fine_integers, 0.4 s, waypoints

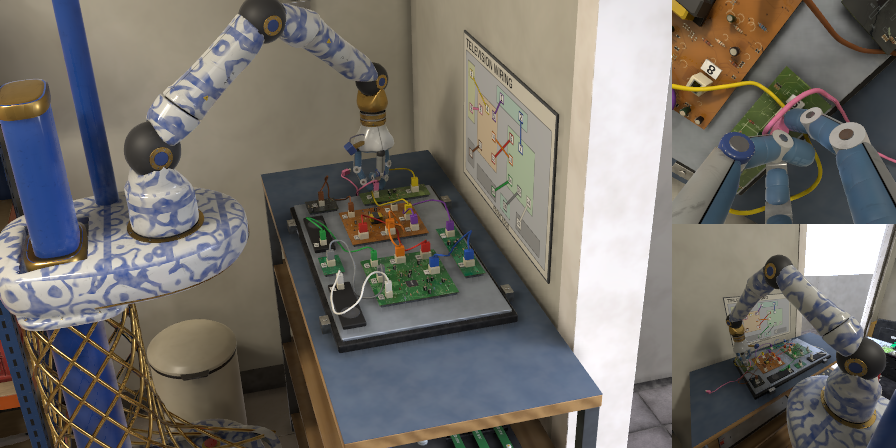R 545 155 67, -3 -9 -100, -17 98 -8, 10, tips 0 17 126, 10 3 148, -12 -1 148. Base. Camera 107 -1742 1053, 15 86 -49, 98 -21 -6
54498,15516,6653,2694,-30861,1275,1048,0,1679,12596,1014,307,14770,-1226,-135,14760,0,0,0

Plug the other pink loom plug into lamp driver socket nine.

54438,15564,5861,2189,-31079,1260,0,0,1601,12635,-194,124,14263,-44,24,14377,8,-2,0
